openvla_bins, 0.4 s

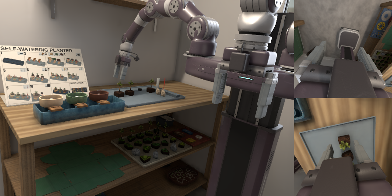R -168 -128 1317, -25 96 13, -64 -27 72, 61. L 205 15 495, -10 96 27, -65 -27 71, 94. Base. Camera 380, 10 -96 -27

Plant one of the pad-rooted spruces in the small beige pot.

123 165 139 128 128 128 166 128 128 128 128 128 128 255 128 128 128
